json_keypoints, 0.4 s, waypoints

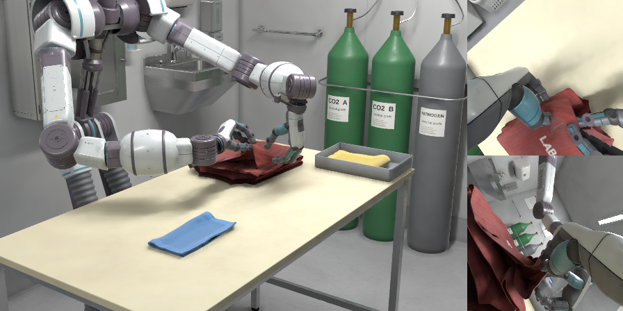R 638 75 139, 30 82 -48, -44 57 70, 0, tips 22 47 154, 31 64 155, 6 63 155. L 710 124 110, -74 1 -67, -67 1 74, 34, tips 21 -31 153, 30 -85 155, 6 -85 155. Base. Camera 1875 -1728 764, -56 78 -29, 81 58 0
{"right": {"points": [602.4, -23.9, 196.9, 642.3, 69.4, 132.2, 633.6, 80.7, 146.2], "thumb": [21.6, 47.0, 154.1], "index": [31.1, 63.7, 155.3], "middle": [6.1, 62.7, 154.9]}, "left": {"points": [799.2, 122.9, 189.7, 691.9, 124.4, 129.7, 727.8, 123.8, 89.6], "thumb": [21.2, -30.7, 153.5], "index": [29.9, -84.9, 154.6], "middle": [5.8, -85.0, 154.7]}, "base": [0.0, 0.0, 0.000]}

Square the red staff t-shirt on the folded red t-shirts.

{"right": {"points": [602.5, -24.0, 197.3, 642.5, 69.3, 132.6, 633.8, 80.6, 146.6], "thumb": [23.6, 67.9, 146.6], "index": [29.2, 49.3, 149.5], "middle": [6.6, 56.6, 151.4]}, "left": {"points": [737.8, 124.9, 185.4, 630.3, 126.4, 125.7, 666.2, 125.9, 85.4], "thumb": [21.4, -30.3, 153.5], "middle": [5.8, -85.1, 154.6]}}
